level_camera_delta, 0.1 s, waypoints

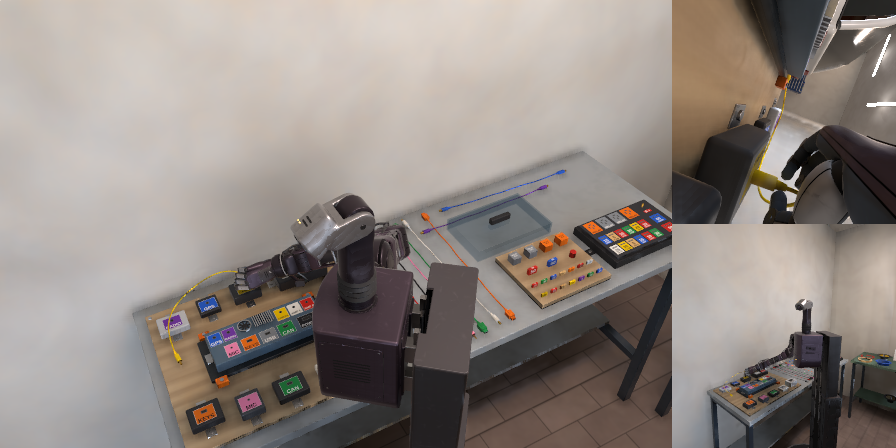R -339 1239 1214, -78 39 49, -56 -11 -82, 6, tips 15 26 90, 15 53 92, 5 36 62, -8 34 56, -18 33 50. Base. Camera 1311, -4 65 75, 100 6 0

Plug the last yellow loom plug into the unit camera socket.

R514489491500500499501t500500500i500500500m500500500r500500500l500500499 B500500500
